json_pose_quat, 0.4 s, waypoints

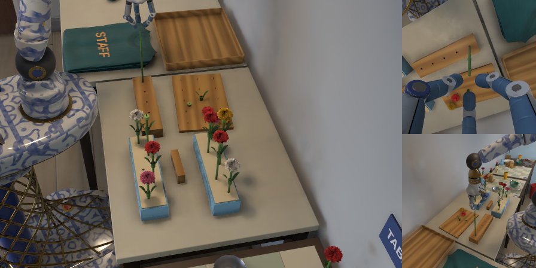R 432 77 299, 0 -1 -100, 97 25 0, 20, tips 0 -18 147, 15 9 147, -16 9 147. Base. Camera -184 -1195 1225, 40 57 -72, 84 -54 4
{"arm": {"position": [0.432, 0.077, 0.299], "rotation": [0.001, 0.612, 0.791, -0.004], "gripper": 0.020, "thumb": [0.000, -0.018, 0.147], "index": [0.015, 0.009, 0.147], "middle": [-0.016, 0.009, 0.147]}, "base": [0.000, 0.000, 0.000]}

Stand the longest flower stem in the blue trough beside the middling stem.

{"arm": {"position": [0.431, 0.077, 0.256], "rotation": [0.002, 0.612, 0.791, -0.001], "thumb": [0.000, -0.017, 0.147], "index": [0.014, 0.008, 0.147], "middle": [-0.014, 0.008, 0.147]}}
